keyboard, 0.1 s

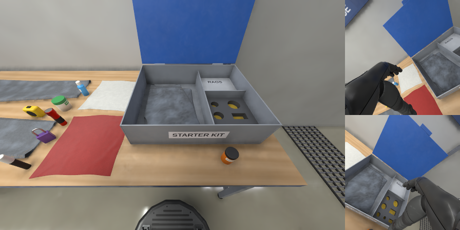R 136 -31 246, 0 100 0, 0 0 100, 96, tips 15 -12 123, 21 106 124, 4 106 125, -13 107 122, -28 104 102. L -188 -89 226, 0 100 0, 0 0 -100, 96, tips 15 12 123, 21 -106 124, 4 -106 125, -13 -107 122, -28 -104 102. Base. Head 0 38. Camera 447, 0 75 66, 100 0 0

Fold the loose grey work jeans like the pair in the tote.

B 0 14 0.0
